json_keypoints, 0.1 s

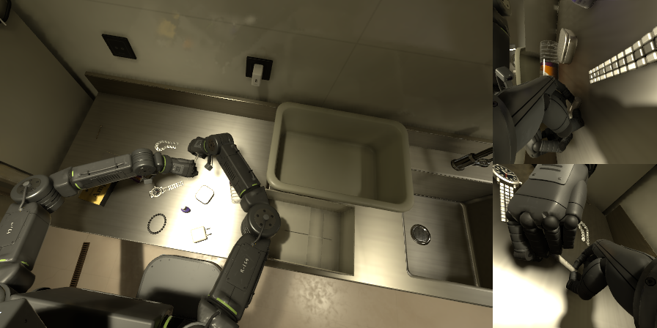R 610 -39 799, 2 4 -100, 26 97 4, 0, tips 14 31 90, 16 45 92, 5 38 53, -9 36 47, -18 35 43. L 554 -27 801, 55 -14 -82, 25 97 0, 2, tips 14 -28 89, 16 -48 91, 5 -38 53, -8 -36 47, -18 -35 43. Base. Camera 251 -253 1666, 38 2 -92, 16 -99 5
{"right": {"points": [607.5, -43.3, 918.9, 606.9, -48.4, 798.6, 612.1, -29.1, 799.4], "thumb": [14.2, 31.0, 89.6], "index": [15.9, 45.4, 91.6], "middle": [5.3, 38.1, 52.7], "ring": [-8.9, 36.3, 47.2], "little": [-18.0, 35.4, 42.6]}, "left": {"points": [488.3, -9.6, 900.1, 556.9, -16.4, 801.2, 551.5, -37.5, 801.3], "thumb": [13.9, -28.5, 89.4], "index": [15.6, -47.6, 91.5], "middle": [5.5, -38.0, 53.1], "ring": [-8.4, -35.8, 46.9], "little": [-18.2, -35.0, 42.9]}, "base": [0.0, 0.0, 0.000]}

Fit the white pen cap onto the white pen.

{"right": {"points": [600.0, -41.2, 918.0, 599.4, -46.3, 797.7, 604.5, -27.0, 798.5], "thumb": [18.8, 55.1, 71.8], "index": [21.7, 21.0, 68.5], "middle": [5.4, 38.1, 52.6], "ring": [-9.1, 36.4, 47.0], "little": [-17.6, 35.5, 42.5]}, "left": {"points": [489.2, -9.7, 899.2, 557.8, -17.4, 800.5, 552.8, -36.7, 800.6], "thumb": [19.0, -52.3, 73.0], "index": [21.3, -24.4, 70.9], "middle": [5.5, -37.9, 53.8], "ring": [-8.8, -35.3, 47.4], "little": [-17.8, -34.6, 43.1]}, "base": [0.0, -0.3, 0.000]}
